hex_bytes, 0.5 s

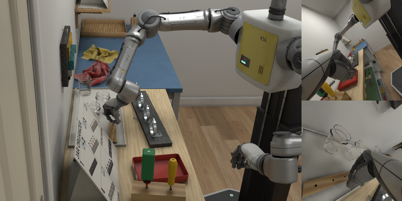R -122 918 1550, 10 99 13, -79 0 61, 0, tips 18 41 122, 19 59 124, 7 47 74, -11 45 65. L 354 775 1061, -18 88 44, 33 47 -82, 0, tips 19 -53 132, 24 -61 136, 6 -49 132, -11 -55 131. Camera 968, 3 46 89, 100 -6 0

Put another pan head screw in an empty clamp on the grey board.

7B67F37298087FB838FFF800800800800800800800800800800800800800800800800800800FF9800800800800800800800800800800800800
